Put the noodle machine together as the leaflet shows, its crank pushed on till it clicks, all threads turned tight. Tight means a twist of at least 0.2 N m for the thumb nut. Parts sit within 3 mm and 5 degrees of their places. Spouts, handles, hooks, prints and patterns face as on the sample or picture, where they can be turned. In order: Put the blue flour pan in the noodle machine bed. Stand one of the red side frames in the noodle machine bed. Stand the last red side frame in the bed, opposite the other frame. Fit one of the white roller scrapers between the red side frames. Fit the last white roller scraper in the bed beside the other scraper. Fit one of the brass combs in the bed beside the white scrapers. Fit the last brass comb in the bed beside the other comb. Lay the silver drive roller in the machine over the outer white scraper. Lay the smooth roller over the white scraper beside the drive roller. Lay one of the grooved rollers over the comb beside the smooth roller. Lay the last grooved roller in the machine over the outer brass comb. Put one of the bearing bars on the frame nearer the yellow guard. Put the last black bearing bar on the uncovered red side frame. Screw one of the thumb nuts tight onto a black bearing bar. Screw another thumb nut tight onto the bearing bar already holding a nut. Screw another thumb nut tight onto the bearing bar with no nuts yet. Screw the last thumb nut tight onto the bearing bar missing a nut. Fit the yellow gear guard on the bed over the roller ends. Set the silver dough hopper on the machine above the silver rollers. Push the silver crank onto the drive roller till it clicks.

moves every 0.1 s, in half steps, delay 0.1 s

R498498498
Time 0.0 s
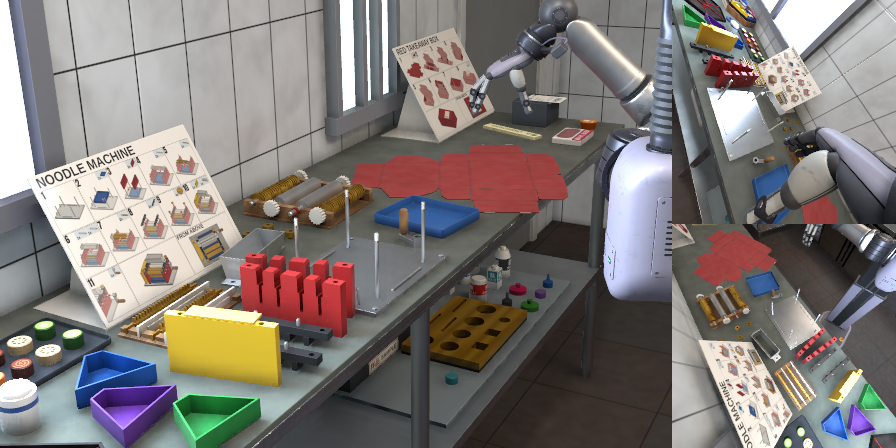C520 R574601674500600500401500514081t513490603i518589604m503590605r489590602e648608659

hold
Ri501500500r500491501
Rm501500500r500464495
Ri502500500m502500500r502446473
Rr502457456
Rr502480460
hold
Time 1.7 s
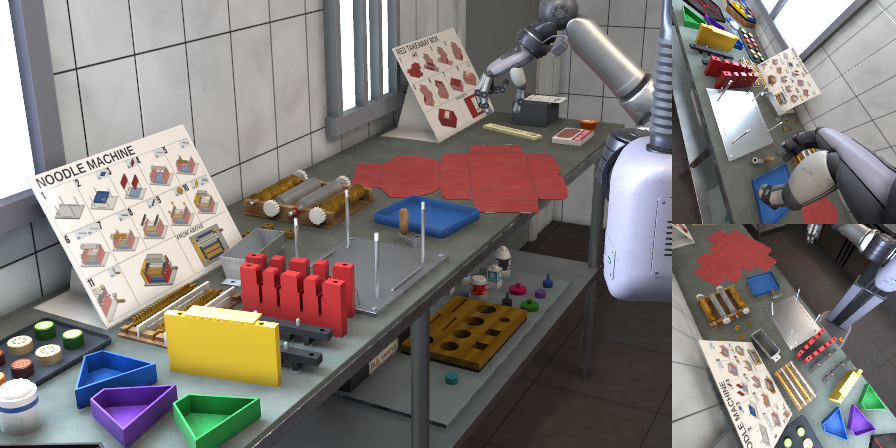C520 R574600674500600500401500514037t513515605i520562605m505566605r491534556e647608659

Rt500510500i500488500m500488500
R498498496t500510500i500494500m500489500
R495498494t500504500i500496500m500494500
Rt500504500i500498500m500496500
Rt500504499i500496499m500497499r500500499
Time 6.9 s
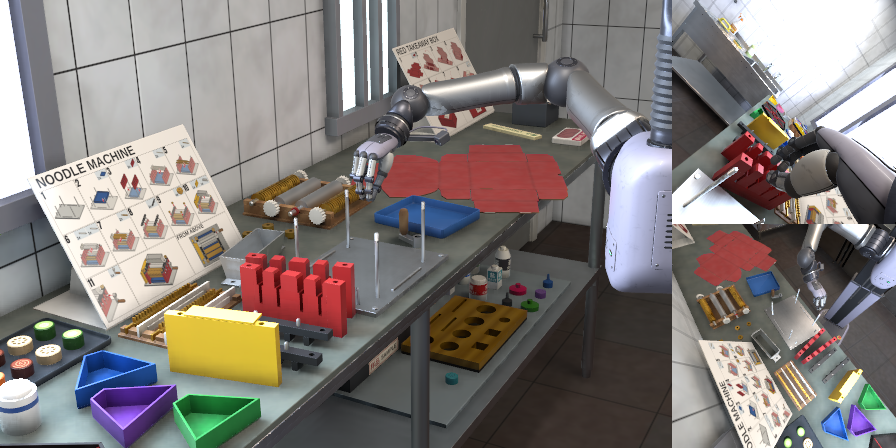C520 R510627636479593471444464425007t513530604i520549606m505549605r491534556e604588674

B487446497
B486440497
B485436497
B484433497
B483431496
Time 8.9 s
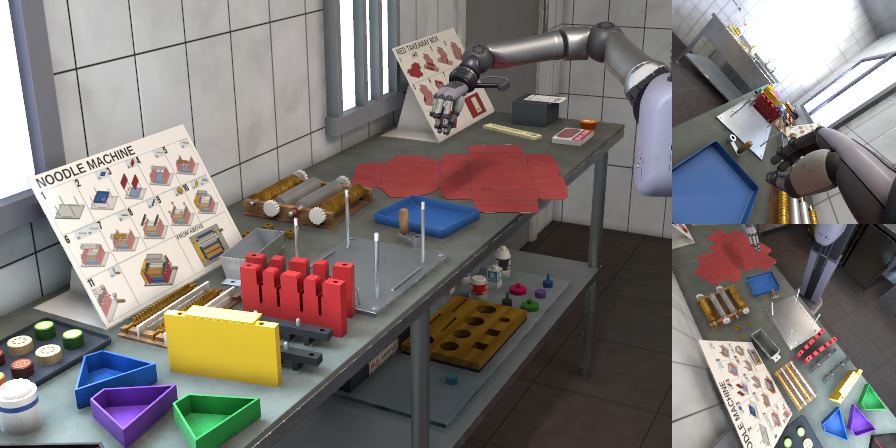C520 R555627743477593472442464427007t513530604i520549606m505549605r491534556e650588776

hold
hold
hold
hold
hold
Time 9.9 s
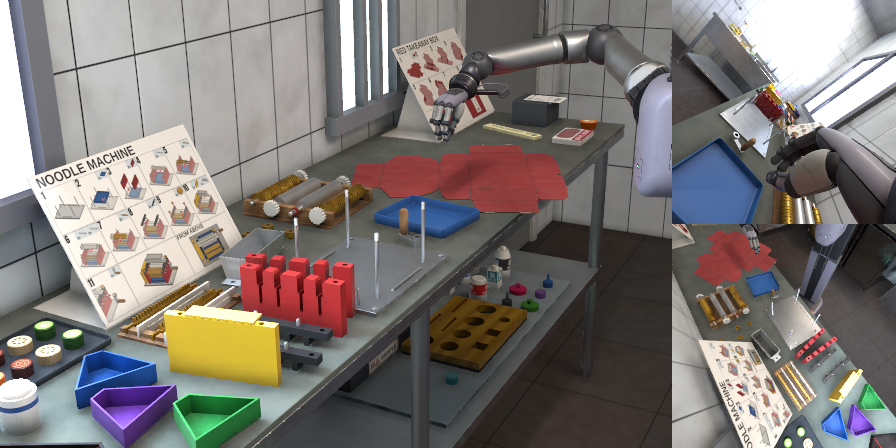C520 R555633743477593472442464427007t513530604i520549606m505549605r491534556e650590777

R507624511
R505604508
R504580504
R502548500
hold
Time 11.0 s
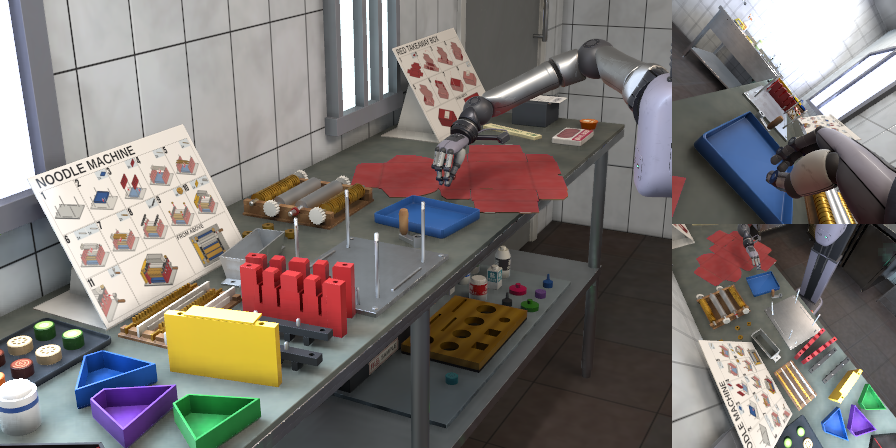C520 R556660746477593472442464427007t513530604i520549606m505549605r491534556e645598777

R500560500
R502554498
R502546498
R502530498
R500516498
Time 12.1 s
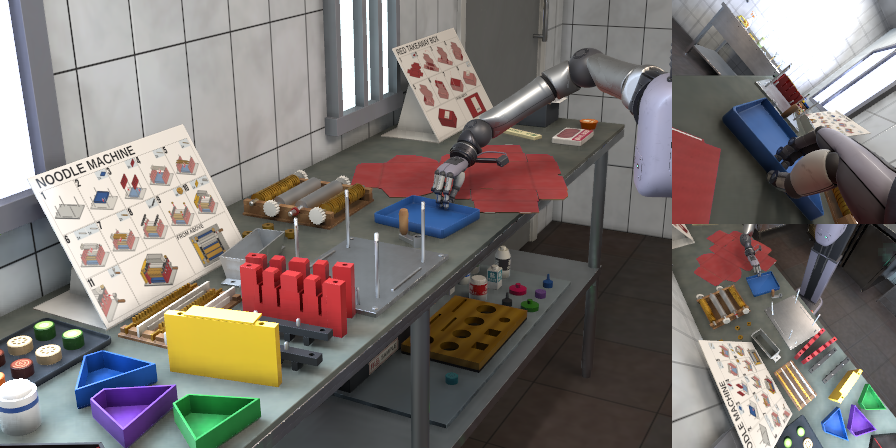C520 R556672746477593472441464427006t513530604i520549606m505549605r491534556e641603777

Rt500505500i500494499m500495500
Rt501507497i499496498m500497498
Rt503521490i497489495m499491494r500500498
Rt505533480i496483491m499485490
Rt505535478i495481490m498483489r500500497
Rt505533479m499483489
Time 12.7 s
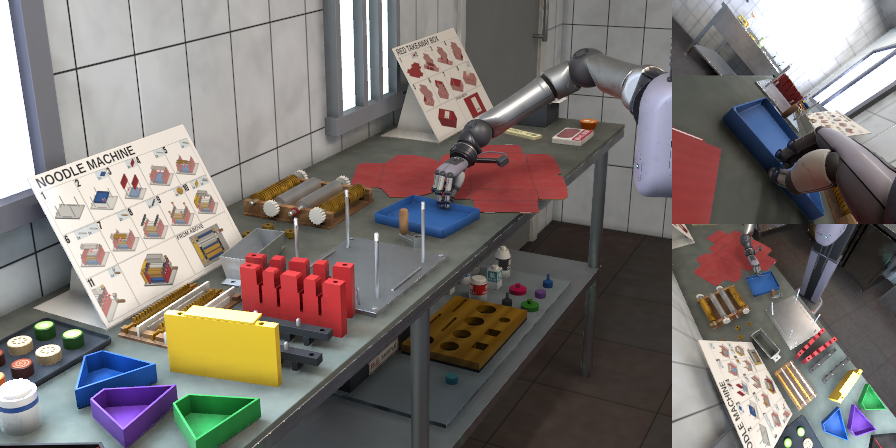C520 R556672746477593472441464427000t513535604i519545605m505545605r491534554e641603777

Rr500500498
Rr500500498
Rr500500498
hold
R502494498r500501498
R502478498
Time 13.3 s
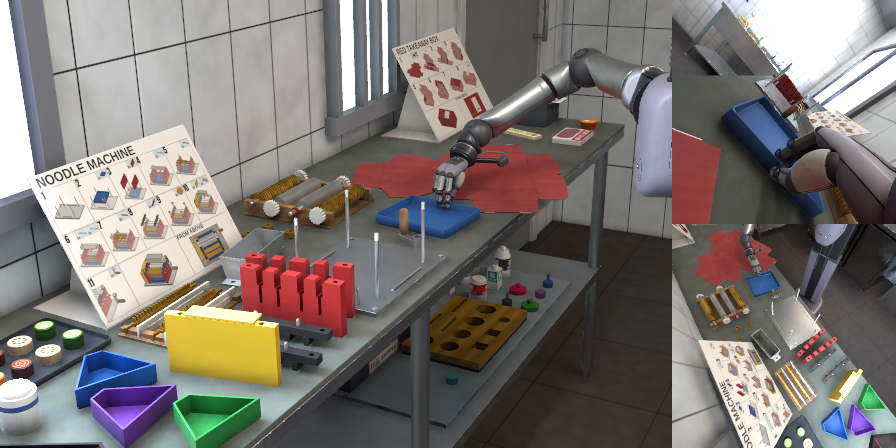C520 R556672746477593472441464427000t513536603i521545605m505545605r491534550e641603777

R502456498
R500426498r500501498
R500400498
R500378498500498500500
R500364496
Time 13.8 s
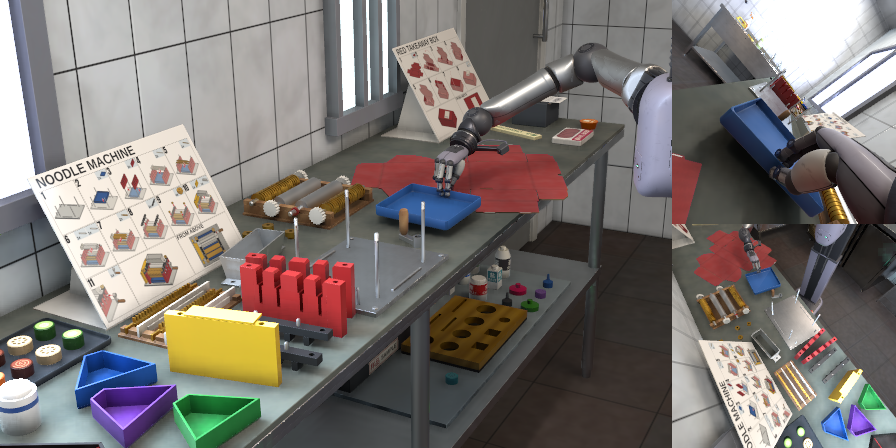C520 R556663746477593472441464427000t513536603i521545605m505545605r491535548e644599777

R497358488500496500500
R489362477500496500500
R475376450500494500500t506531480m498482488r500501499
R460398426500494500500
R445428401500494500500
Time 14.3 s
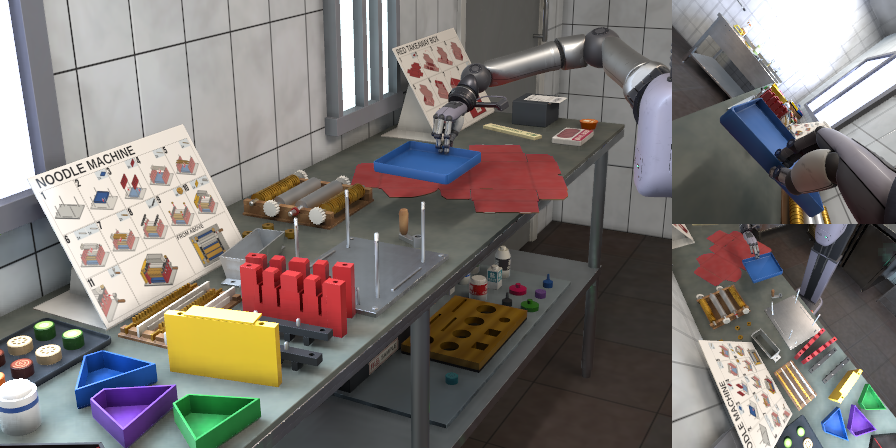C520 R555637743478593472443464426000t513536603i521545605m505545605r491536547e648590776

R436456386500494500500
R430478377
R430490373498496500500
R430496371498496502500
R430498371498494502500
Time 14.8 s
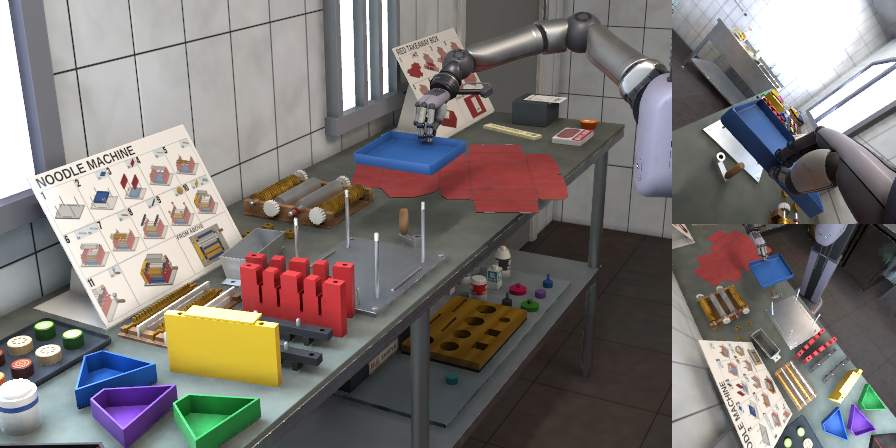C520 R543627722480594471446465424000t513536603i521545605m506545605r491536546e633580769

R430500371
R430500371500494500500
R430500371
R430502371500496502500
R432508375498496502500
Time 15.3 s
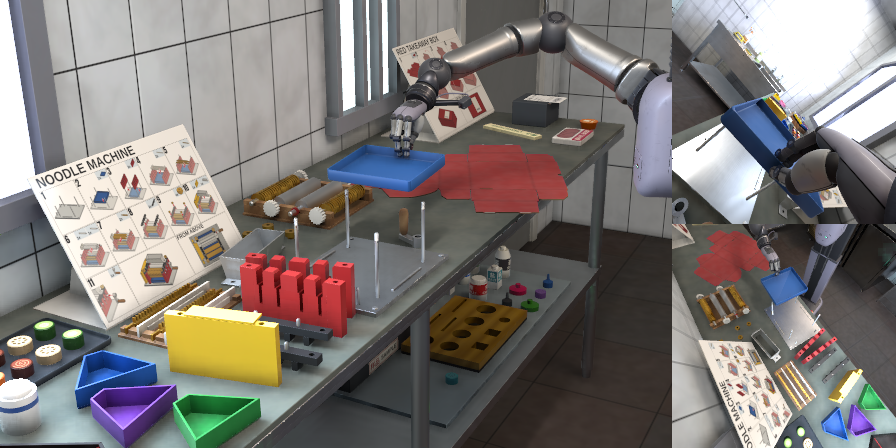C520 R527627694481594471449465421000t513536603i521545605m506545605r491536546e611578750

R437518382498494502500
R452528409
R469534437
R484528467
hold
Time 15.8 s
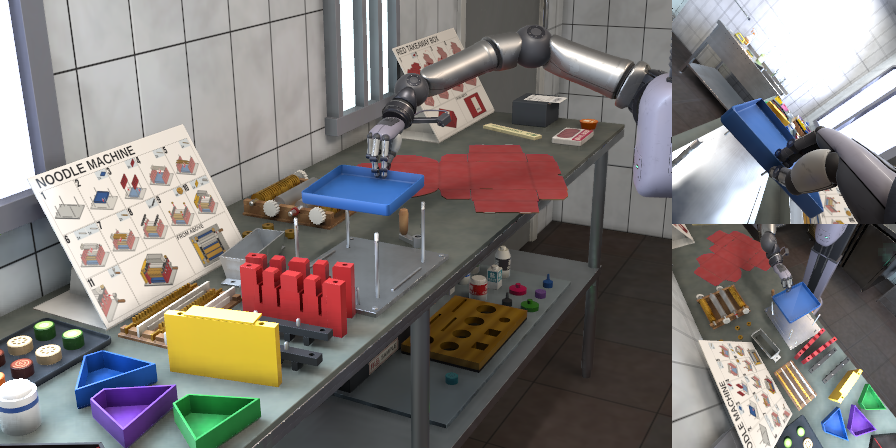C520 R517631676482594470451465420000t513536603i521545605m506545605r491536546e600583738

hold
hold
hold
hold
R504510500496502502500
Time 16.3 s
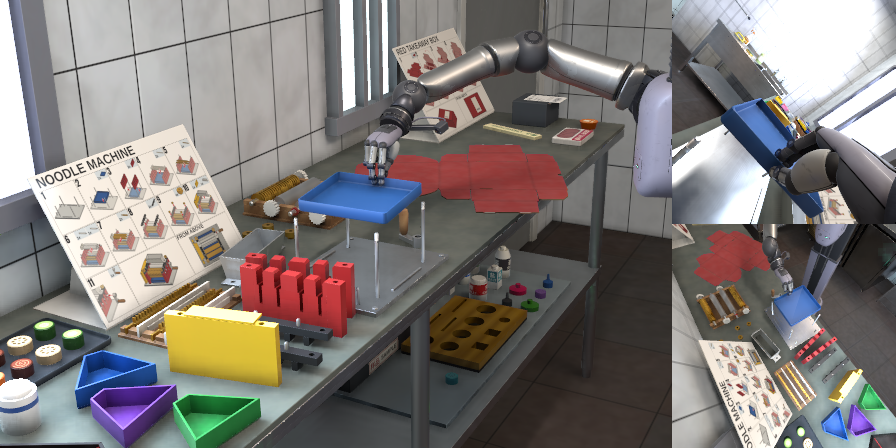C520 R516634674481593469451464420000t513536603i521545605m506545605r491536546e599585736

R504526502492504505500
R504546504490504505500
R502562504492504505500
R502572502
R502578498
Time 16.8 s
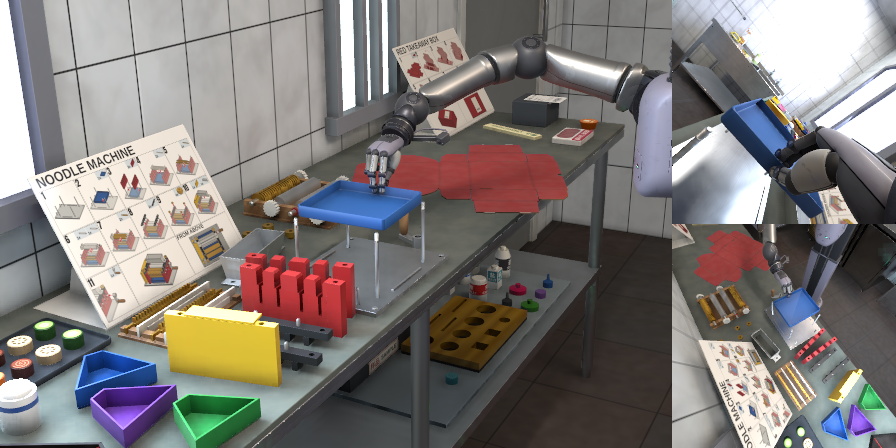C520 R516640675479592466451460423000t513536603i521545605m506545605r491536546e599590739

R502580498
R504582498
R504584498
R504580498t505530481i494480489m498481487
R502570498
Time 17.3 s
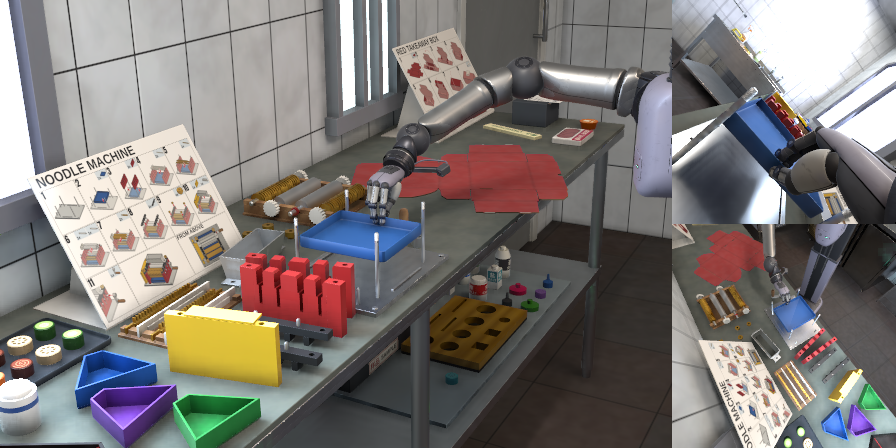C520 R516656675478591465450459423000t513536603i521545605m506545605r491536546e597601740

R502558498
R502536500
hold
hold
R502500498
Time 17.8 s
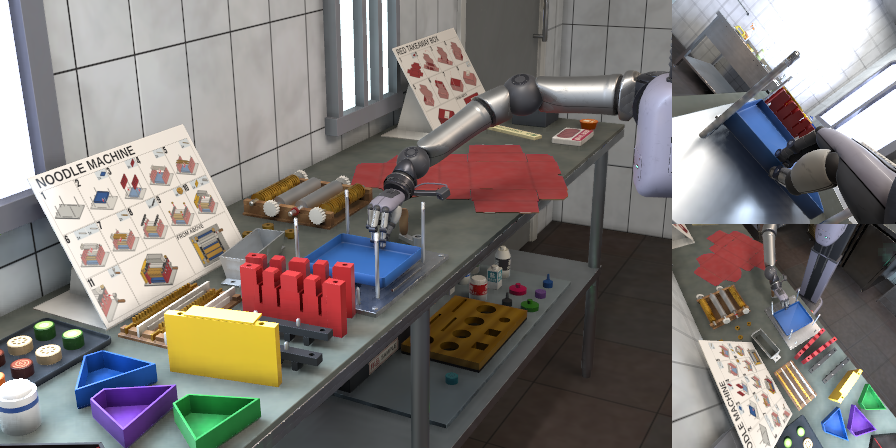C520 R516667675478591465450459423000t513536603i520545605m505545605r491536546e597609739

hold
hold
R502506498
R502512496498498502500
R502516496
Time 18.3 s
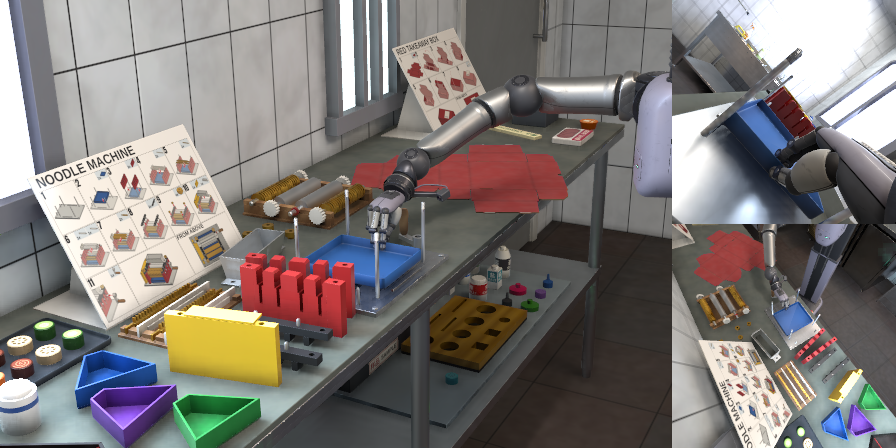C520 R516668675478591465451459423000t513536603i520545605m505545605r491536546e597610739

R502514496
R502508498
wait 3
Rt503517492i497489495m499490494
Rt499500500i500499500m500499500
Rt500499500i500502500m500501500
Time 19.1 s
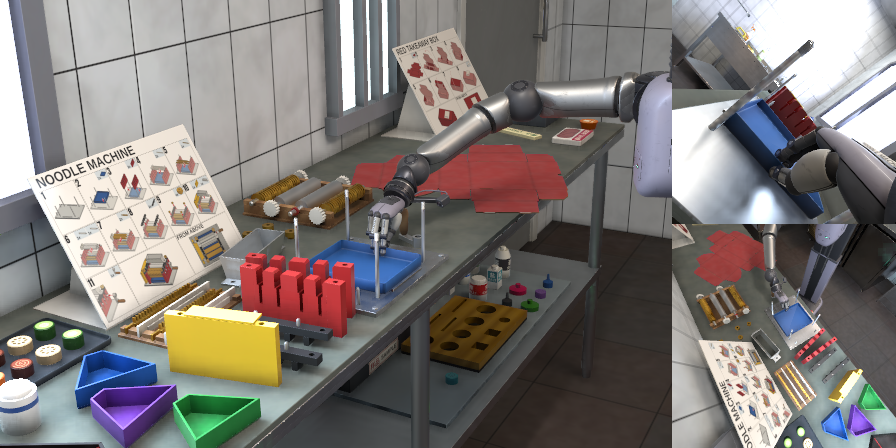C520 R516670674478591465451458423000t513535603i520545605m505545605r491536546e597612738

Rt500498500i500503500m501503500
Rt500497499i500504499m500504499
R502500498t500492500i500508499m500508499r500499502
Rt500491501m500506500r500499504
Rt500494501r500499504
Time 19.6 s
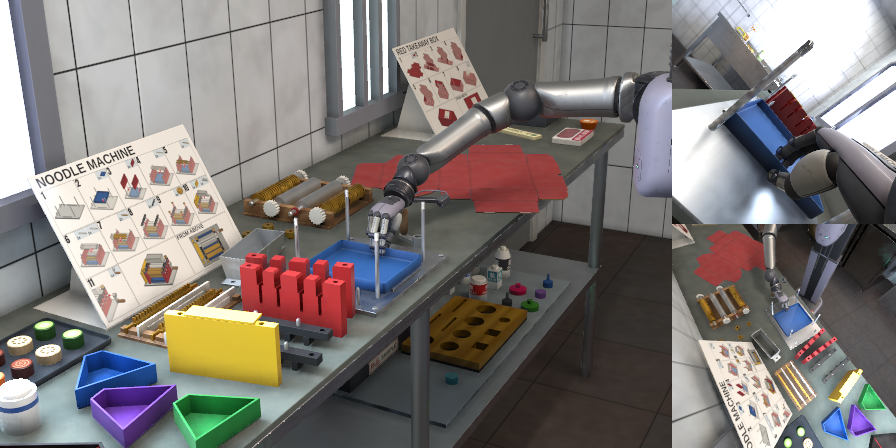C520 R516670674478591465451458423008t512531603i521550605m505551605r491536547e597612738

Rt500496501i499502501r500499505
Rt500496501r500499504
R502490500t500495501r500499504
R502472500
R500446500502500500500t500495501
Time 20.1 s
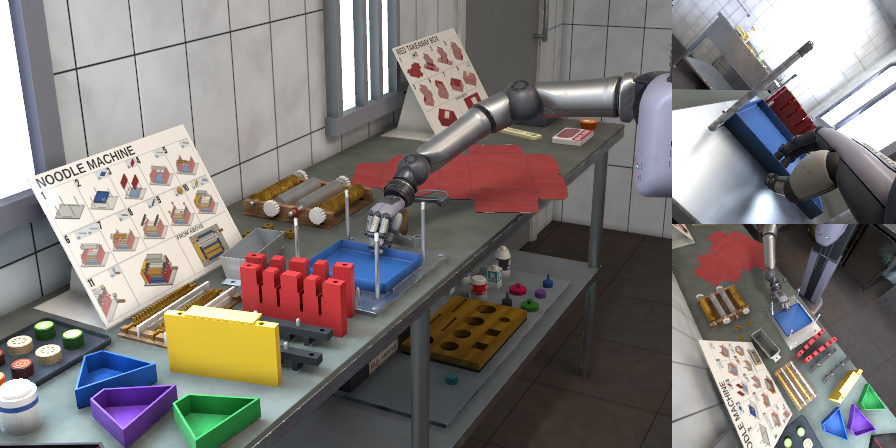C520 R516670674478591464451458423017t512526604i520555606m505554605r491534554e597612738

R500418498504496498500t500499500r500500501
R500392496508492497500t500501500
R502374496510488495500
R510366495513486493500
R522364496515484490500t500501500
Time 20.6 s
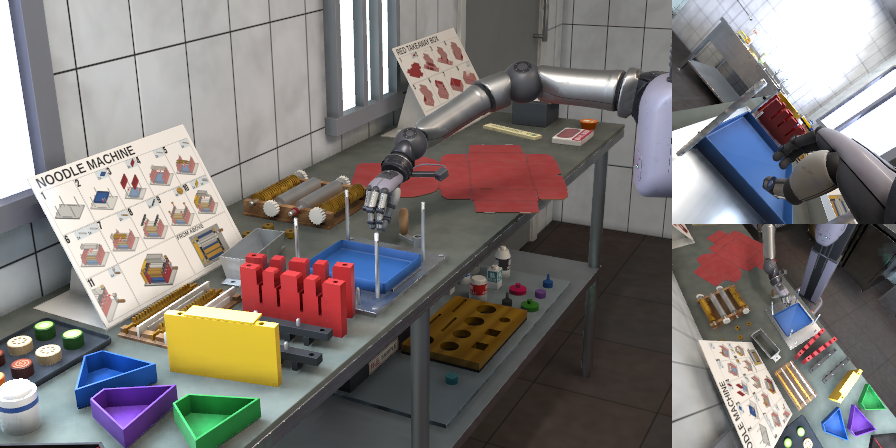C520 R516654674480592467454461421020t512523605i520555606m505554605r491534555e597600738

R544378495519480490500
R574402492519478490500
R586432491519478492500
R582460493515484494500
R562482495512488495500
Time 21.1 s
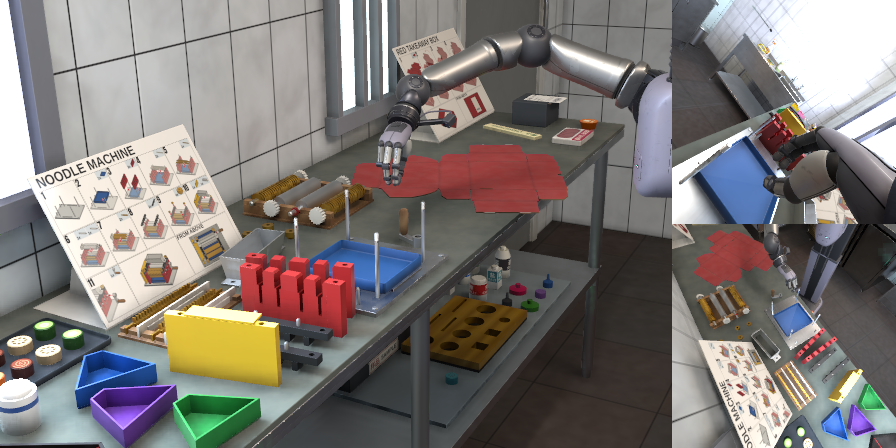C520 R527631674490597477464475410019t513524605i520555606m505554605r491534555e603578738

R536492496506494497500
hold
hold
hold
hold
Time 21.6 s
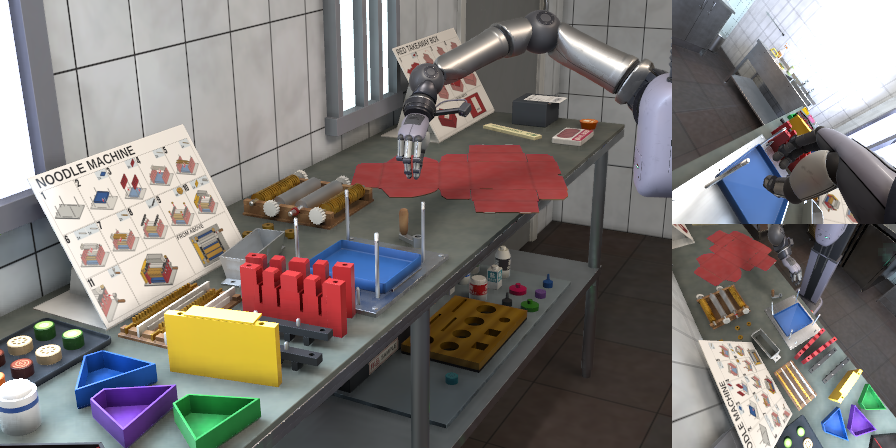C520 R533630674492598480467479408019t513524605i520555606m505554605r491534555e605575739

B501502499
B502507497
B504514495
B507522492
B510530489
B512537486
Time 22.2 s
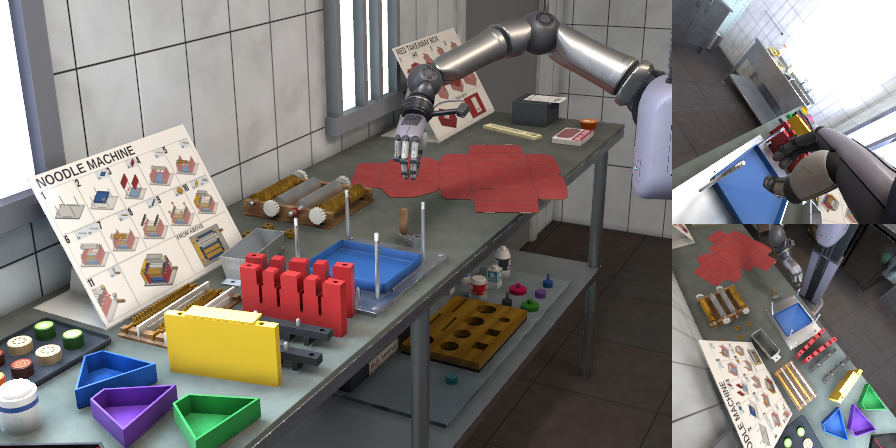C520 R531630671492598480465478409019t513524605i520555606m505554605r491534555e603575735

B514543484
B516549482
B517555480
B519559478
B521562477
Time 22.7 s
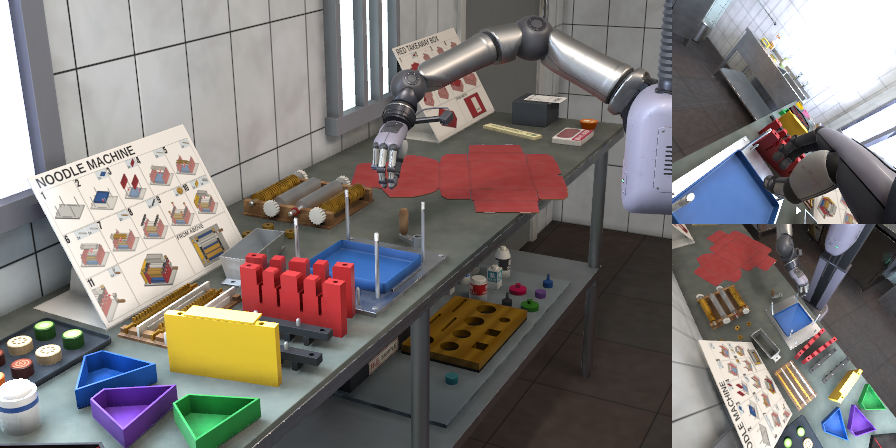C520 R519630658491598480460478411019t513524605i520555606m505554605r491534555e595575717

B522565475
B522568474
B523570474
B523570474
B523570474
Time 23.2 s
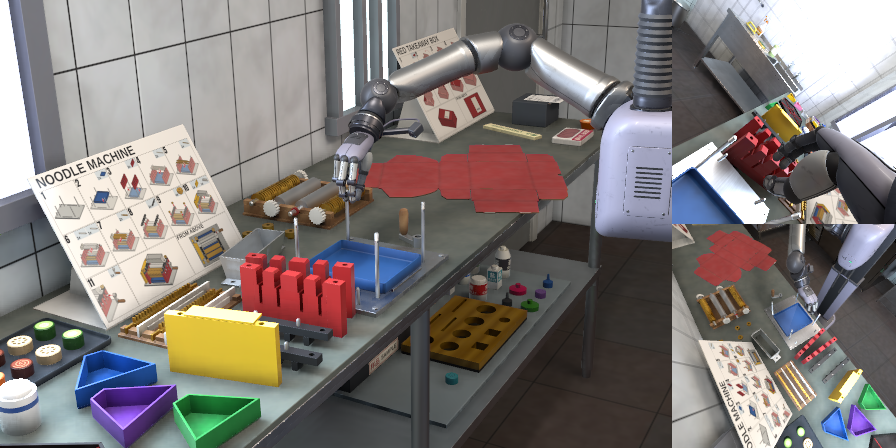C520 R498630638489598481451478416019t513524605i520555606m505554605r491534555e579575687

B523568475
B522566475
B521563476
B520560477
B518556479
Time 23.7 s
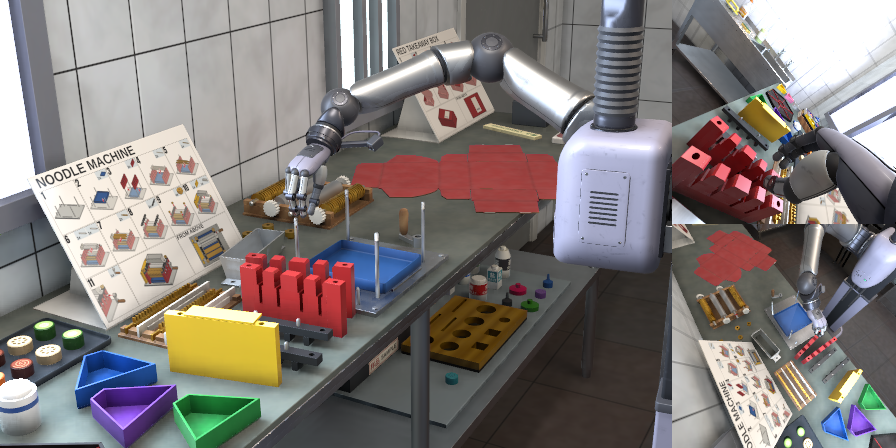C520 R478630622487598483444478420019t513524605i520555606m505554605r491534555e563575664

B516550481
B514544484
B513538486
B510532488
B508524491
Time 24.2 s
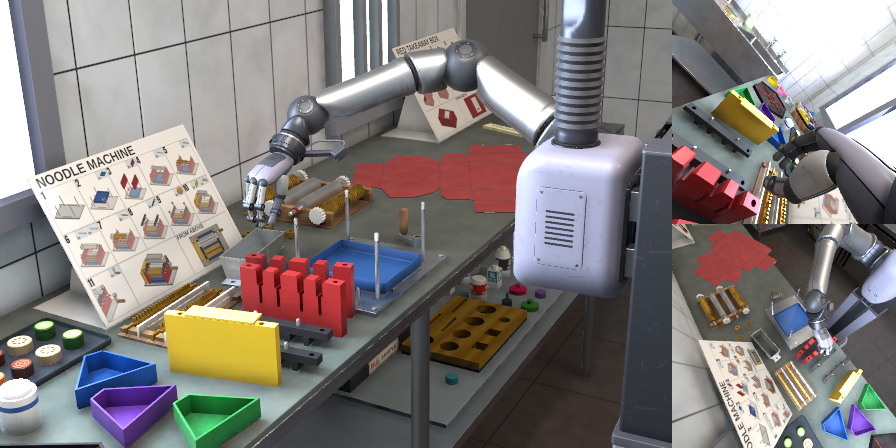C520 R463630612486598483439479424019t513524605i520555606m505554605r491534555e551575649

R504498500 B505517494
B503509497
hold
hold
hold
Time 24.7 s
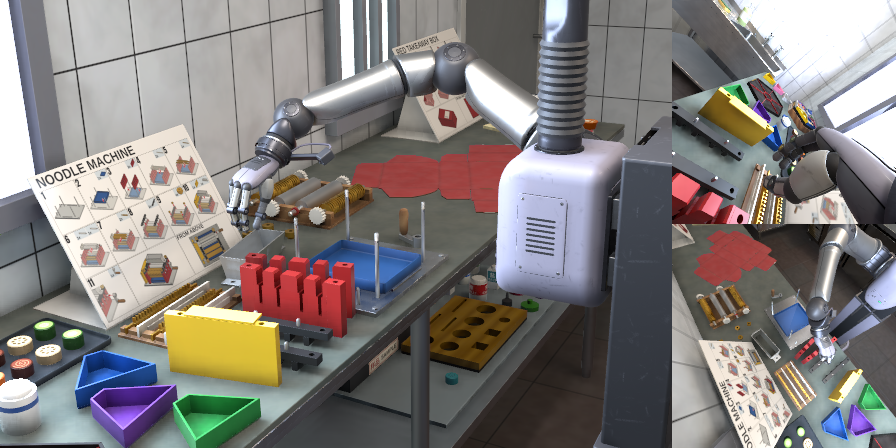C520 R459630609486598484437479425019t513524605i520555606m505554605r491534555e549575646

hold
hold
R513504495504496498500t500497500i500503500m500504500
R529510493508492495500
R551520488513484491500t500497500m500503500
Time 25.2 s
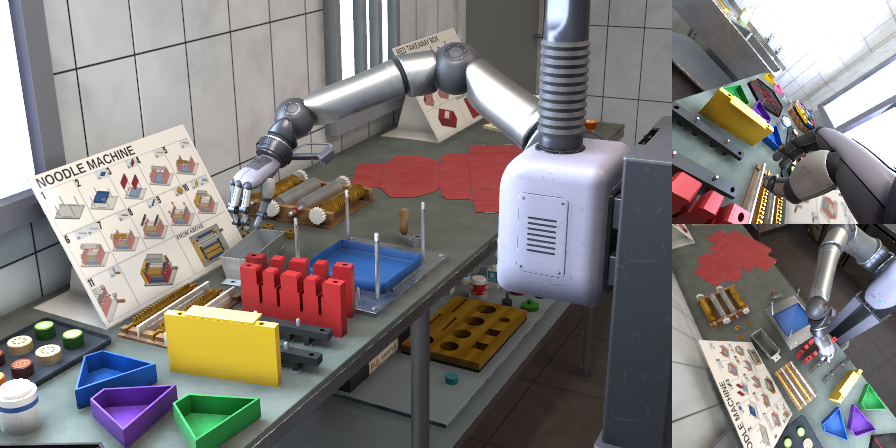C520 R459630609486598484438479425020t513524605i520556606m505555605r491534555e549575646

R567528483519480486500
R570540480520476484500
R565548483520476484500
R547550487519480488500
R527544491515484490500
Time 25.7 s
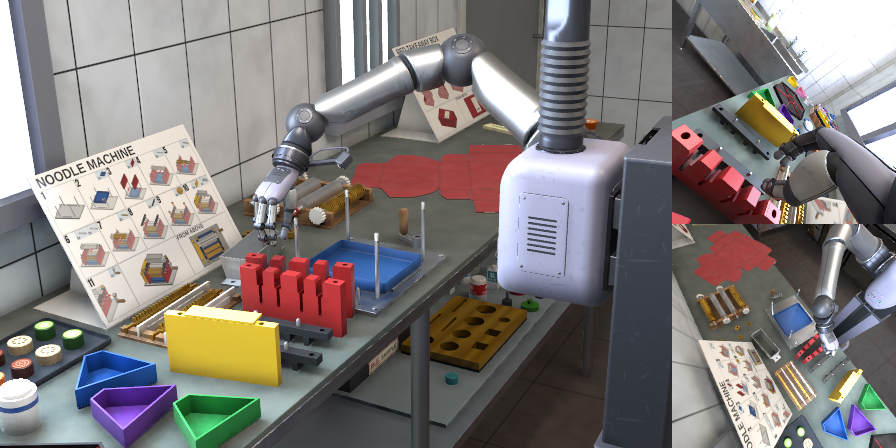C520 R471637607496600494447492416025t512521605i520558606m505558605r491534555e551571646

R513530495
hold
hold
hold
hold
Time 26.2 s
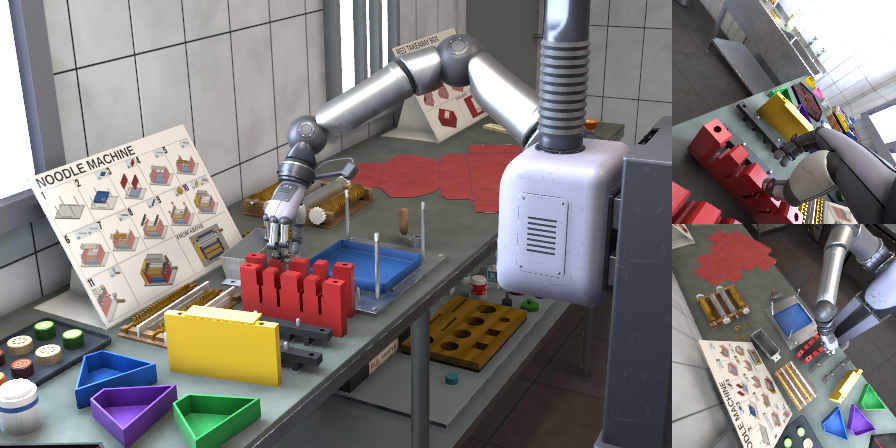C520 R475643607500600500453500412025t512521605i520558606m505558605r491534555e550571645

R502520498
R502542498
R502558498
R500560498
R500554498
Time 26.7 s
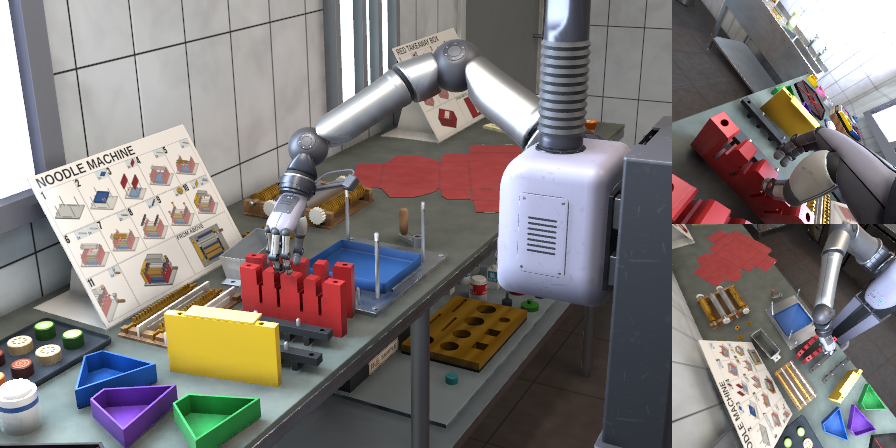C520 R475649607500600500453500412025t512521605i520558606m505558605r491534555e549574645

R500546498500500502500
R502530498
hold
hold
hold
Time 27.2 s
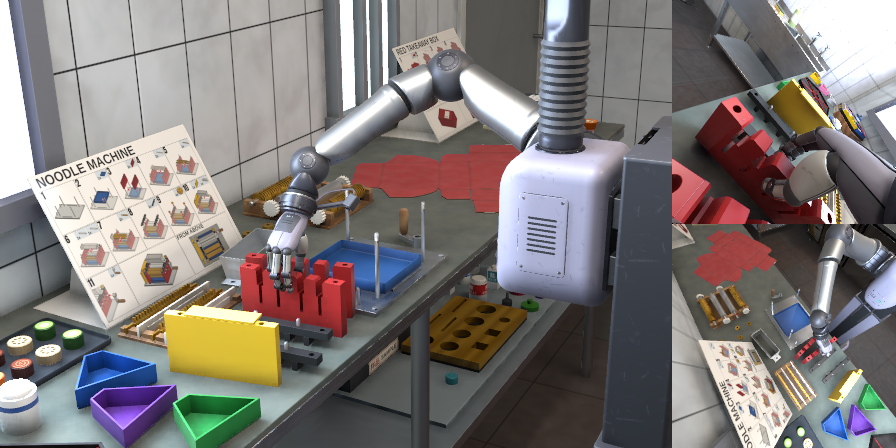C520 R475656607500600500453500412025t512521605i520558606m505558605r491534555e546578646

hold
Rt500505500i500495500m500496500
Rt500506500i500494500m500495500
Rt500506500i500494500m500495500
Rt500501500i500493500m500495500
Rt501505498i500496498m500498499
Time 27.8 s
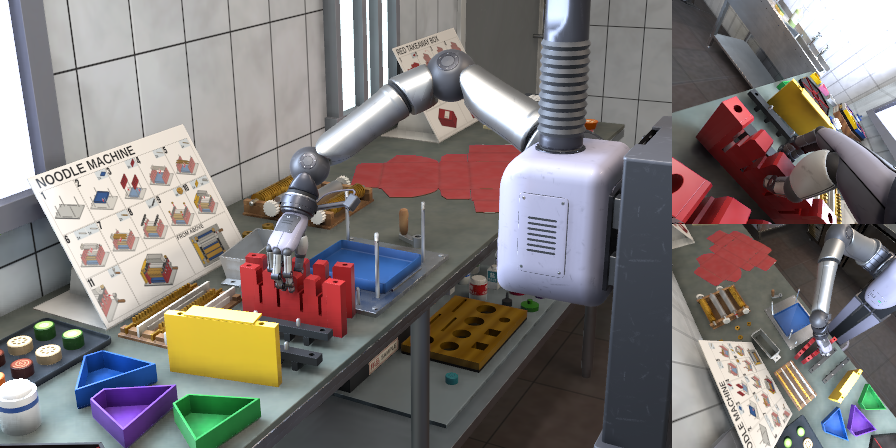C520 R475656607500600500453500412017t512524605i520554606m505554605r491534555e547578646

Rt502516495i499491497m500494497r500500498
Rt503527489i498488495m499490495
Rt503529488i498486495m499488495r500500497
Ri497485494
Rr500500498
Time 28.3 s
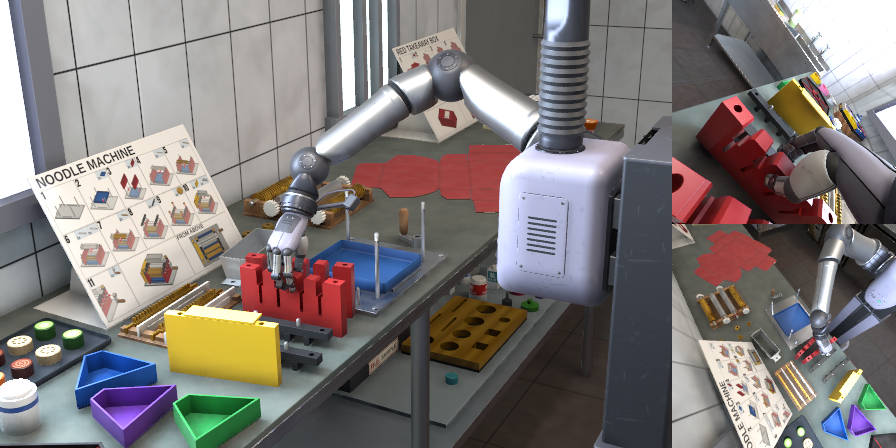C520 R475656607500600500453500412014t513526604i520552606m505553605r491534553e547578646

Rm500488494r500500498
Rr500500498
hold
Rr500501498
hold
R500488498
R500468498r500501498
R500438498
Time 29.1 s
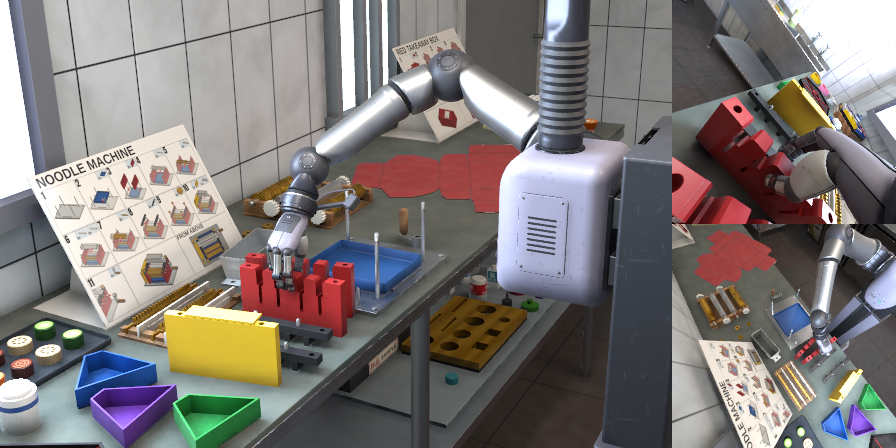C520 R475656607500600500453500412014t512526604i519552605m506552605r491535549e547578646

R502402498500502500500
R504372498
R504356498500502500500
R511354511500502500500
R524362536500504500500
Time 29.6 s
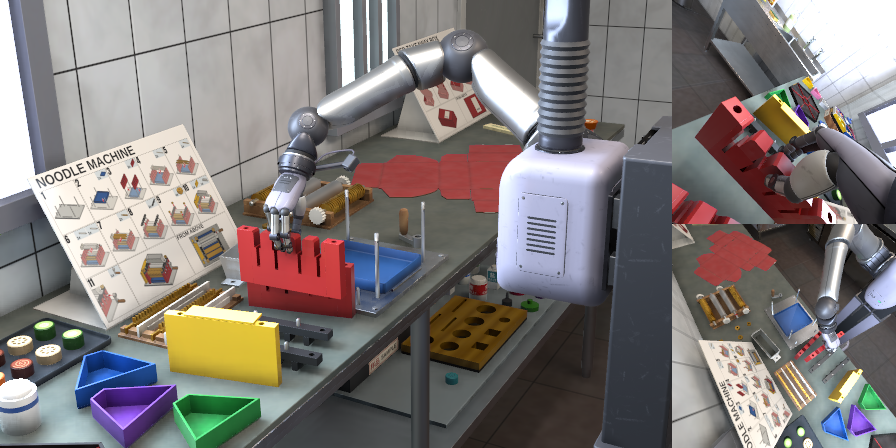C520 R475636607500600500452500412014t512526604i519552605m506552605r491536547e551570645

R543386566500504500500
R560416592500506500500
R572450609
R577474616500504500500
R570488607
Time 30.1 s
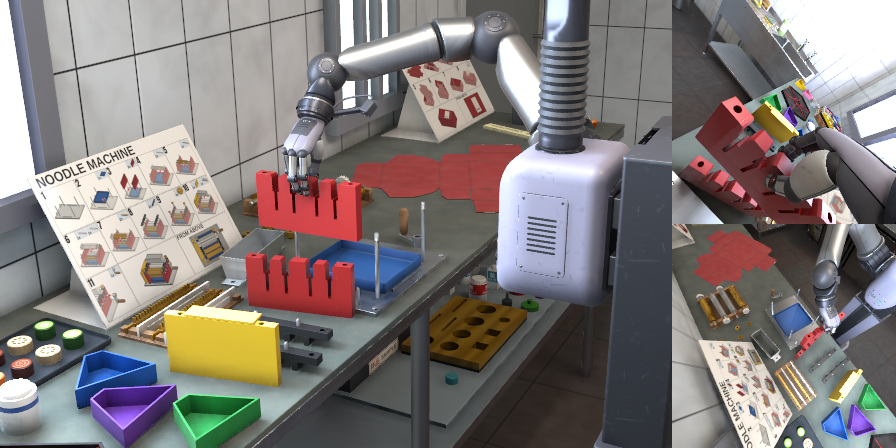C520 R484618623500600500449500414014t512526604i519552605m506552605r491536547e565563648

R558494588500502500500
R540496558
R521496530502502500500
hold
hold
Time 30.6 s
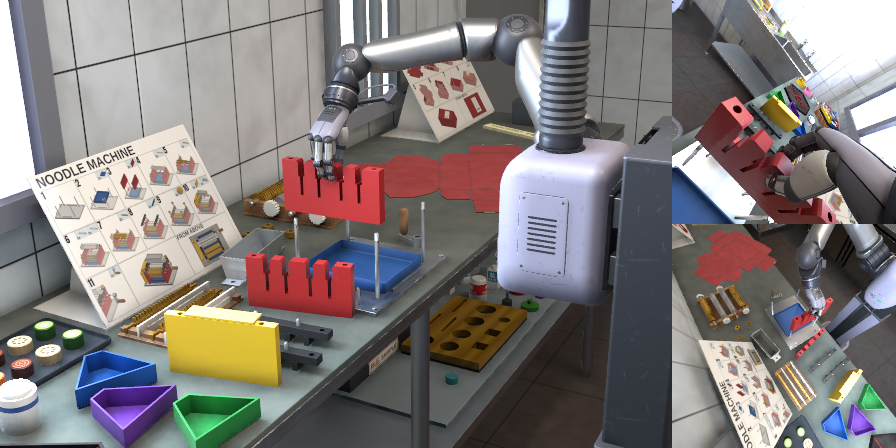C520 R494618638500600500448500415014t512526604i519552605m506552605r491536547e577565655

hold
R502502498
R504510498502502500500
R504516498
R502514496
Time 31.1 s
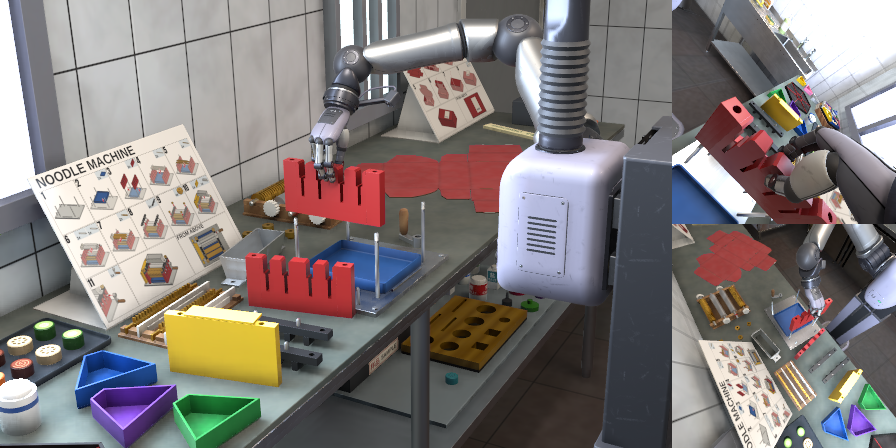C520 R494619638500600500447500415014t512526604i519552605m506552605r491536547e577565655

R502508496
hold
hold
hold
hold
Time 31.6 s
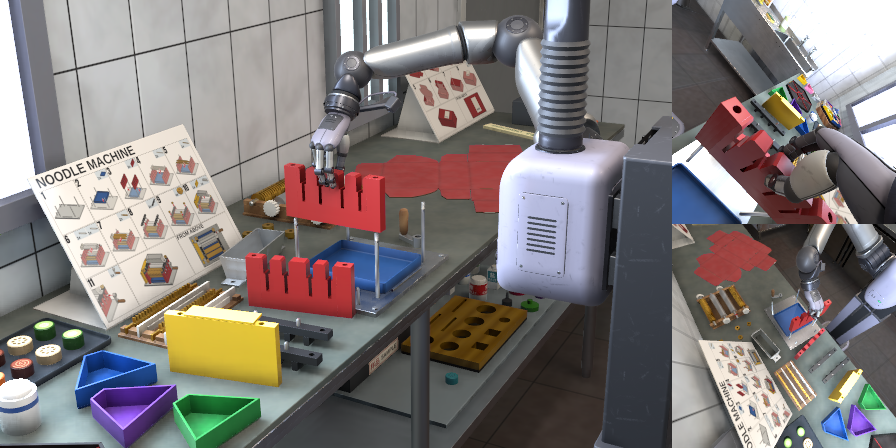C520 R494621638500600501447501415014t512526604i519552605m506552605r491536547e577566655

hold
hold
hold
hold
R502502496
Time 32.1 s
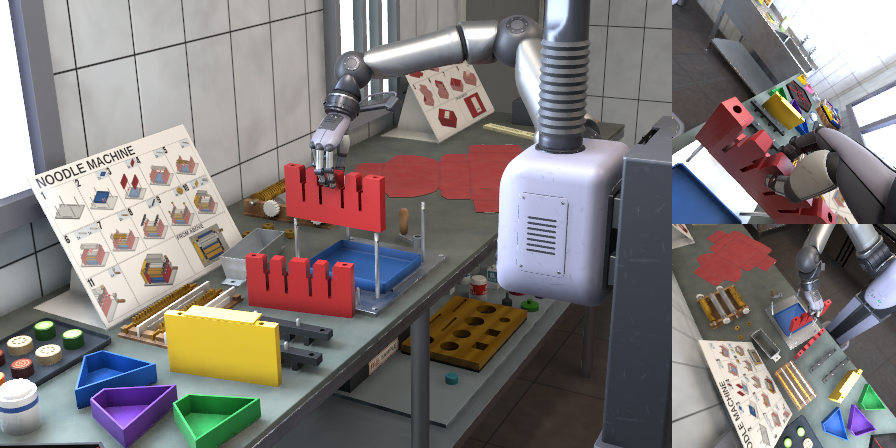C520 R494621638500600501447501415014t512526604i519552605m506552605r491536547e577566655

R502510496502500498500
R502516496
R502516496
R502510496500500500500
hold
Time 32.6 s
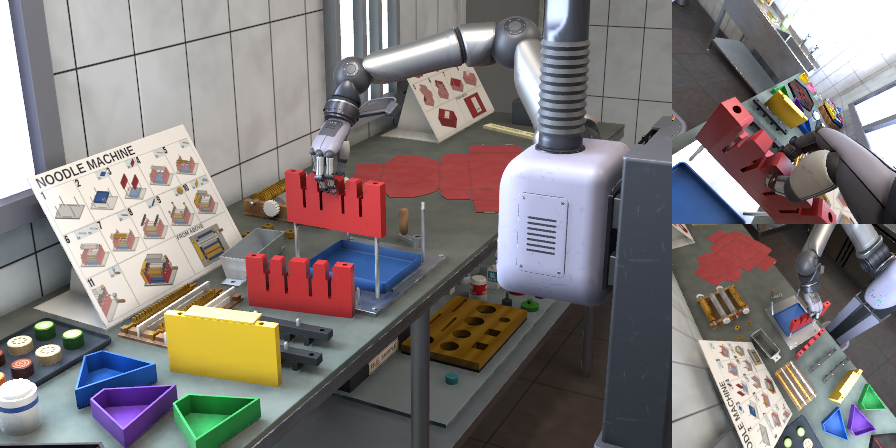C520 R494624638501600501447502415014t512526604i519552605m506552605r491536547e576566656

hold
hold
hold
R500518496
R502542496
R502568498
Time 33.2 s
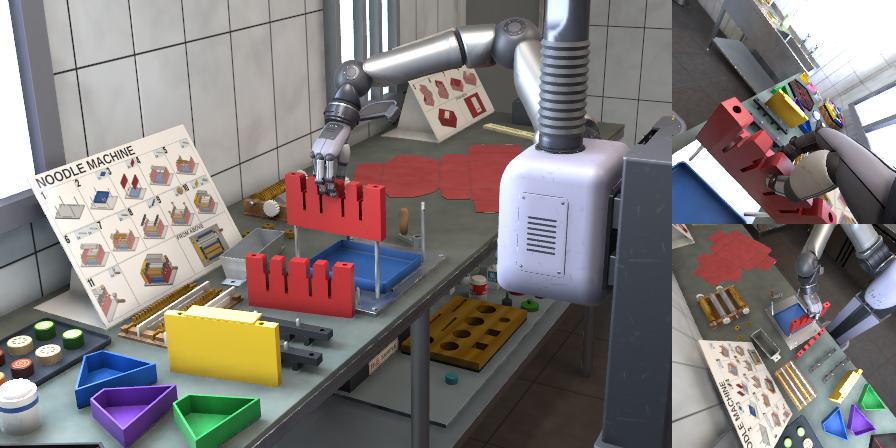C520 R494626638501600501447501415014t512526604i519552605m506552605r491536547e576567656

R502582498
R500590498
R502592496
R502584496
R502570496
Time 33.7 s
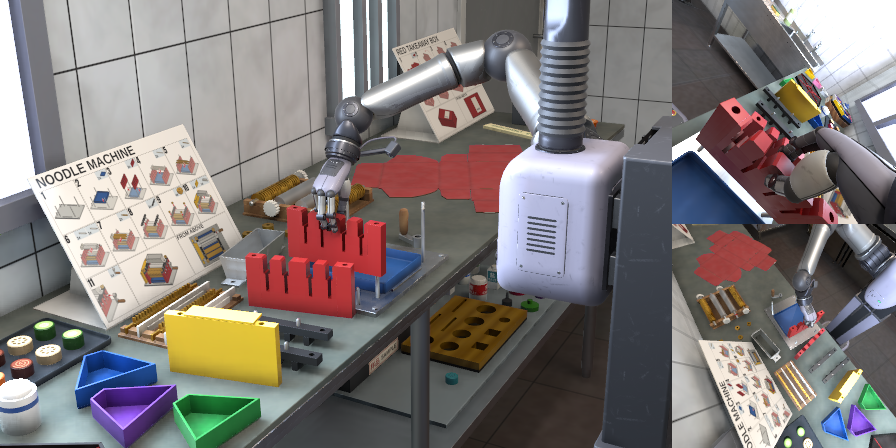C520 R494644638501600501447501415014t512526604i519552605m506552605r491536547e573573659

R502552498t505528488i499486495m498488494
R502536496
R502520496
hold
hold
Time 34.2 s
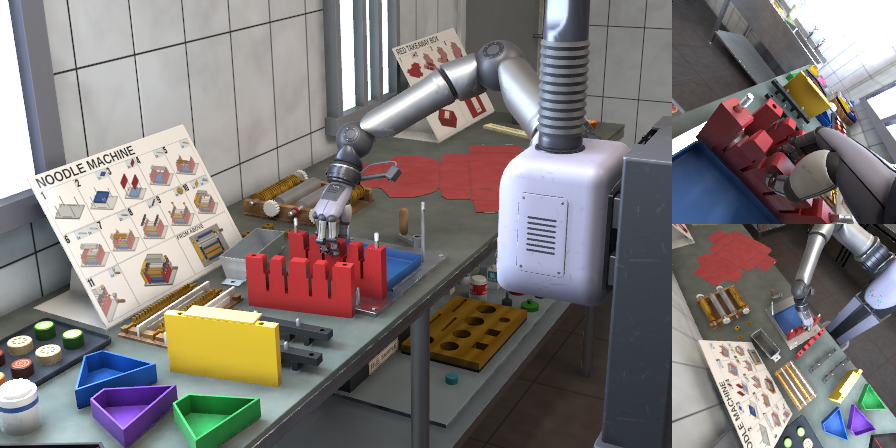C520 R494654638501600501447501415014t513526604i520552606m504552605r491536547e570577660

hold
R502500498t503521492i498490497m500491497
Rt501508498i499496499m500497499
Rt500499500i500501500m500501500
Rt500498500i500502500m500502500
Rt500497500i500503500m500503500
Rt500496500i500504500m500504500
Rm500504500r500499504
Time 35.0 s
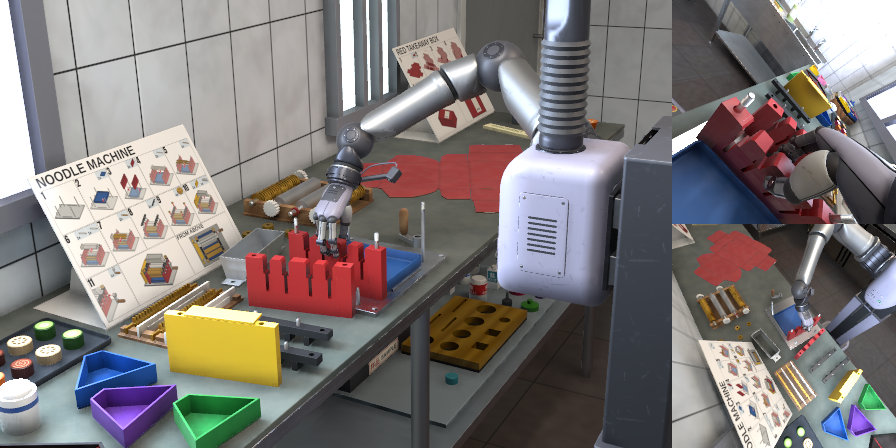C520 R494654638501600501447501415020t512523605i520555606m504555605r491536547e570578660

Rt500498500m501501500
R500496498m501500500r500499505
R500482498r500499504
R500464496r500499504
R498444496500498500500t500501500
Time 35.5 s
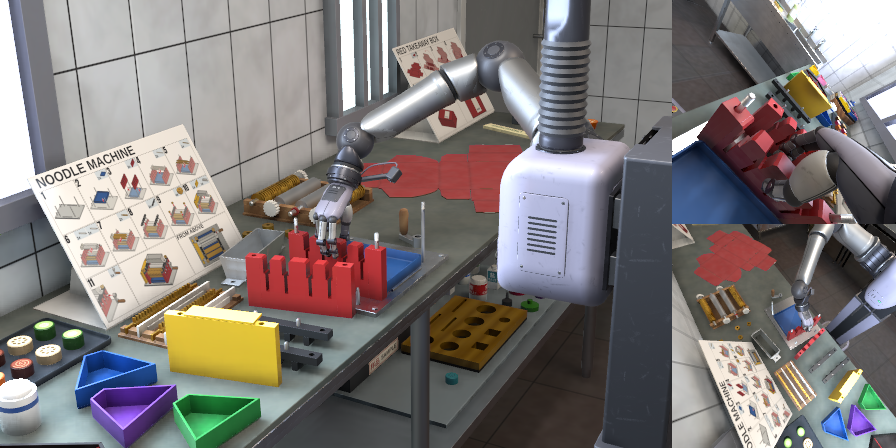C520 R494653638501600501447501415025t512520605i520558606m505558605r491534553e570577660

R493434491500496500500
R470446467500486500500
R446462443500476500500
R427482423500470500500
R421492420498470500500
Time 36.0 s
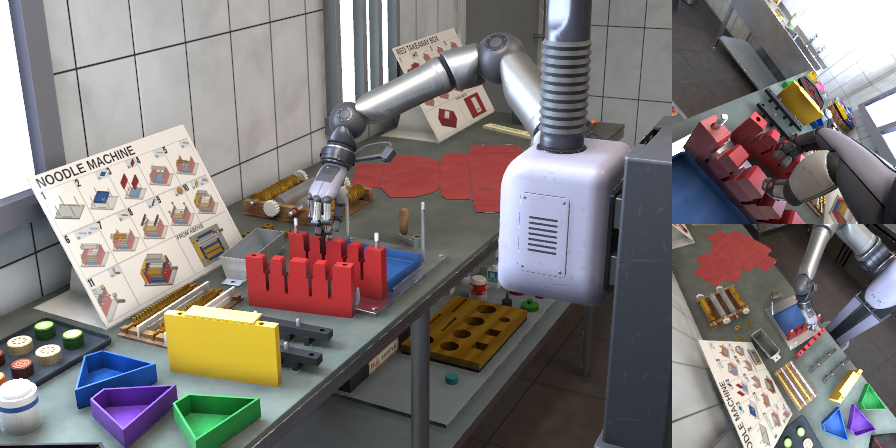C520 R491643634500600501452501412024t512521605i520558606m505558605r491534555e568574657

R434498431498476500500
R452498447498482500500
R472498467
hold
hold
